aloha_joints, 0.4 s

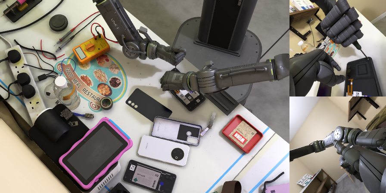R joints 52 50 -103 94 15 58 119, 340 -63 132, -64 76 10, 77 63 15, 0, tips 59 78 67, 19 36 49, 5 34 43, -10 33 39, -23 30 41. L joints 66 18 -98 82 102 -29 -44, 455 -99 38, 0 -21 -98, 0 98 -21, 6, tips 12 -26 105, 13 -52 105, 5 -37 62, -8 -34 56, -18 -33 50. Torso joints 718. Base. Camera 1045 67 1380, -36 -16 -92, -34 94 -3
[1.152, 0.319, -1.716, 1.435, 1.780, -0.512, -0.768, 0.07, 0.012, -0.026, 0.105, 0.013, -0.052, 0.105, 0.005, -0.037, 0.062, -0.008, -0.034, 0.056, -0.018, -0.033, 0.050, 0.907, 0.879, -1.791, 1.634, 0.256, 1.010, 2.084, 0.00, 0.059, 0.078, 0.067, 0.019, 0.036, 0.049, 0.005, 0.034, 0.043, -0.010, 0.033, 0.039, -0.023, 0.030, 0.041, 0.718, 0.000, 0.000, 0.000]

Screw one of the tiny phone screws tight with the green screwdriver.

[1.153, 0.319, -1.716, 1.436, 1.780, -0.512, -0.767, 0.07, 0.012, -0.026, 0.104, 0.013, -0.053, 0.105, 0.005, -0.037, 0.063, -0.008, -0.034, 0.056, -0.018, -0.033, 0.050, 0.912, 0.886, -1.790, 1.648, 0.257, 1.005, 2.089, 0.00, 0.054, 0.081, 0.067, 0.019, 0.037, 0.047, 0.005, 0.037, 0.044, -0.010, 0.035, 0.039, -0.024, 0.031, 0.040, 0.718, 0.000, 0.000, 0.000]
